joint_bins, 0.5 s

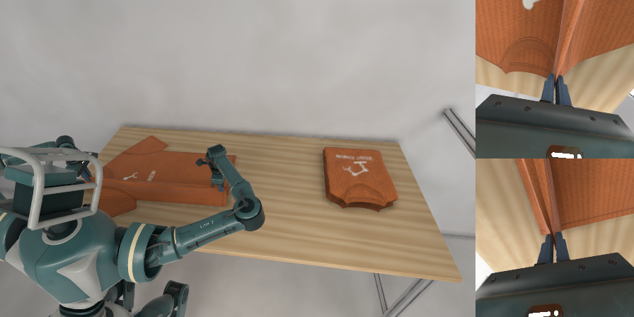R joints 121 66 -117 105 -80 86 -57, 445 -346 885, 7 0 -100, 100 4 7, 7. L joints 123 60 -118 114 -78 83 -39, 422 276 885, 7 0 -100, -100 -2 -7, 6. Torso joints 252. Base. Camera -308 -576 1751, 73 15 -67, 17 -99 -4

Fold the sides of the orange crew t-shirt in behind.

135 111 131 102 130 120 118 17 134 114 133 101 128 126 115 17 128 128 128 128
